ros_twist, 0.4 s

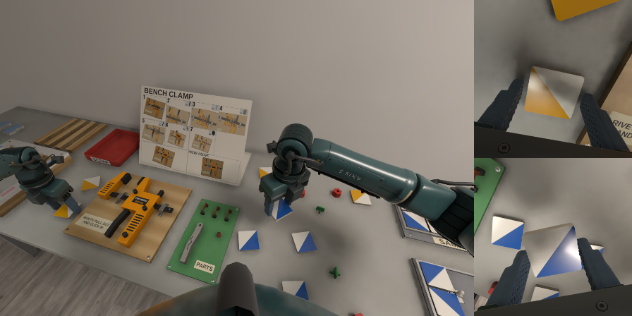R 423 -110 120, 0 1 -100, 49 -87 -1, 55. L 487 546 18, -1 0 -100, -19 -98 0, 66. Base. Head 0 42. Camera 112 0 574, 74 0 -67, 0 -100 0

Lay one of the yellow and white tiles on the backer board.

right_twist: {linear: {x: 0.022, y: -0.002, z: 0.000}, angular: {x: -0.01, y: 0.00, z: 0.01}}
right_gripper: {position: 0.045}
left_twist: {linear: {x: 0.001, y: -0.001, z: 0.000}, angular: {x: 0.00, y: 0.00, z: 0.00}}
left_gripper: {position: 0.026}
cmd_vel: {linear: {x: 0.000, y: 0.000}, angular: {z: 0.000}}
head: {pan: 0.00, tilt: 0.00}
